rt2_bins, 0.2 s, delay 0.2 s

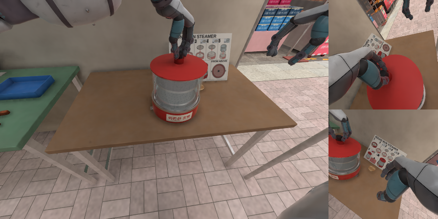R 496 -580 318, 1 17 -98, 100 -8 0, 54, tips 21 21 153, 34 95 155, 9 96 154. L 685 -265 304, 1 0 -100, -43 90 0, 20, tips 26 -38 152, 34 -80 155, 8 -77 154. Base. Camera 252 -29 492, 64 -26 -73, -37 -93 0

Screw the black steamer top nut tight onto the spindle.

0 128 128 128 128 128 128 137 128 128 128 128 128 128 128 128 128 128 128 129 128 128 128 208 134 152 137 131 113 133 128 117 133 128 128 128
